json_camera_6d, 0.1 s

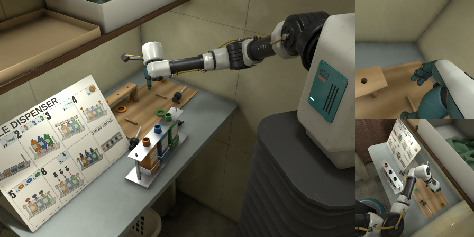R -121 -156 1303, -4 74 67, -10 -67 74, 61, tips 15 9 124, 24 85 125, 6 84 126, -10 40 66, -22 39 59. Base. Camera 808, 0 -77 -63
{"arm": {"position": [-0.121, -0.156, 1.303], "rotation": [-0.995, 0.034, -0.099, -0.096, -0.667, 0.739], "gripper": 0.061, "thumb": [0.015, 0.009, 0.124], "index": [0.024, 0.085, 0.125], "middle": [0.006, 0.084, 0.126], "ring": [-0.010, 0.040, 0.066], "little": [-0.022, 0.039, 0.059]}, "base": [0.000, 0.000, 0.000]}

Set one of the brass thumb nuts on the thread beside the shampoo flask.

{"arm": {"position": [-0.120, -0.157, 1.298], "rotation": [-0.994, 0.036, -0.101, -0.099, -0.670, 0.736], "gripper": 0.061, "thumb": [0.015, 0.009, 0.124], "index": [0.024, 0.085, 0.125], "middle": [0.006, 0.085, 0.126], "ring": [-0.010, 0.040, 0.065], "little": [-0.022, 0.039, 0.059]}, "base": [0.015, -0.019, -0.001]}
